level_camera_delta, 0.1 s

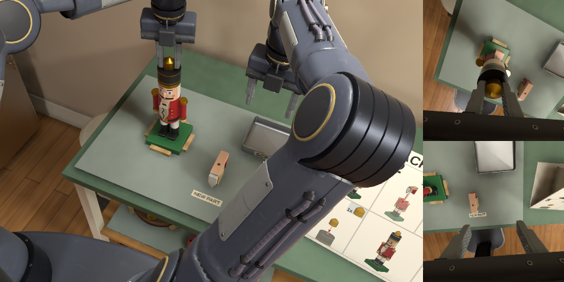R 161 582 555, 0 100 0, 92 0 -38, 72. L -49 610 699, 0 100 0, 100 0 -5, 25. Base. Camera 898, 6 79 61, 100 -8 0

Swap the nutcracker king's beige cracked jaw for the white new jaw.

R500500500 L500501500500441500475 B500500500
